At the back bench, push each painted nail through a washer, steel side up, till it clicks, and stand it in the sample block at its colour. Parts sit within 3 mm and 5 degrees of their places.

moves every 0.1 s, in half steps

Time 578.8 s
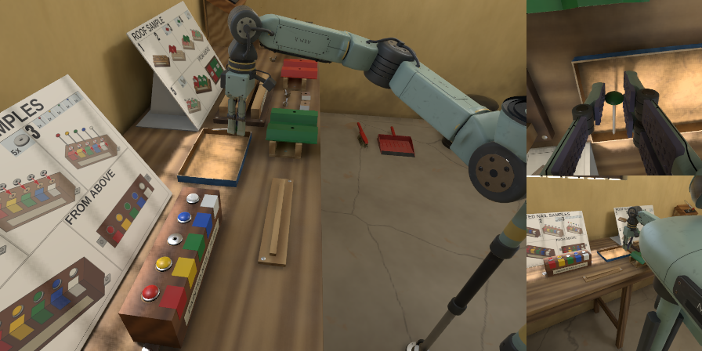C538 R485604435491599496478494403019e577566445

R494428458465536485500
R492436443463538483500
R489442427463538483500
R487446413463540485500
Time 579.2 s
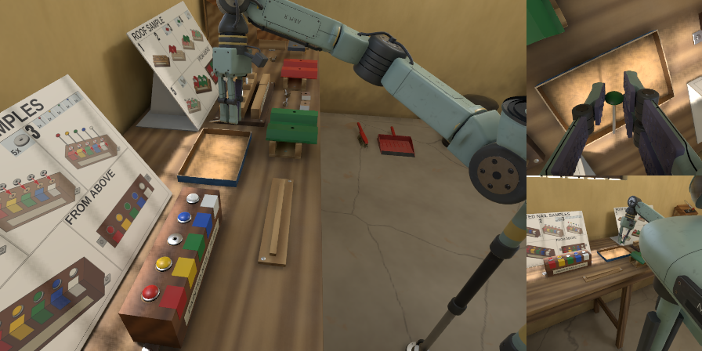C538 R482588420498595468446472421019e569562440

R484450401461540483500
R482458391461540483500e482504490
R480464386462540485500e492510497
R479470384462540485500e492518501
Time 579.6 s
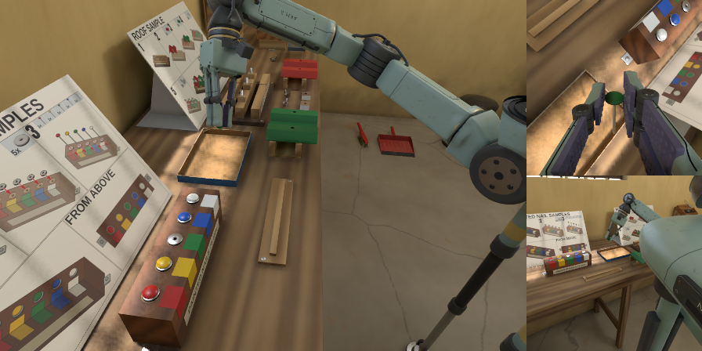C538 R478579396494582444422461450019e565563437

R481474383462538485500e497524505
R479480382462538485500e499528506
R479484380462540485500e501530508
R479488384462540485500
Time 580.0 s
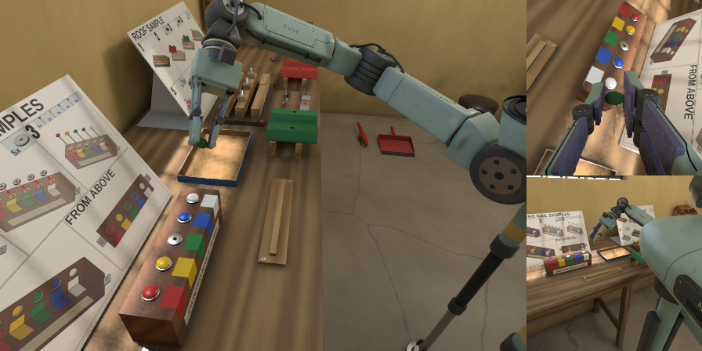C538 R474574370484565426408462486019e564568438

R480490390462540485500
R481496396462542485500
R482500406462542485500
R484504417460540486500
